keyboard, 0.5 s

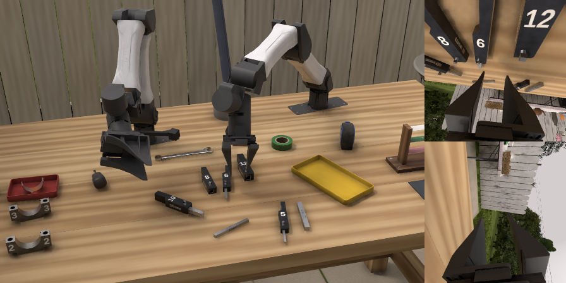R -163 695 1091, 24 21 -95, 29 -95 -13, 44. L 56 790 1220, -1 83 -56, 100 2 1, 38. Camera 840, -1 50 87, 100 2 0

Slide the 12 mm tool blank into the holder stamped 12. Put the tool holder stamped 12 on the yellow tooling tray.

R> d73 f32 w37 i12 q8 j6 L> d97 f4 s63 q2 l1
